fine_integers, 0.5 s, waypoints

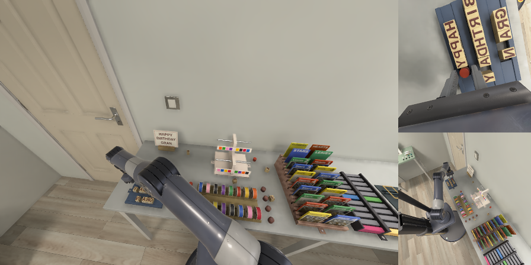R 380 517 36, -1 -28 -96, -100 3 0, 32. Base. Camera 25 164 729, 76 7 -65, 10 -100 0
38048,51744,3617,20415,-20969,2901,3228,0,0,0

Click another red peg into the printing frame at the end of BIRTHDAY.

38002,51829,5336,20421,-20971,2875,3390,9,2,-1
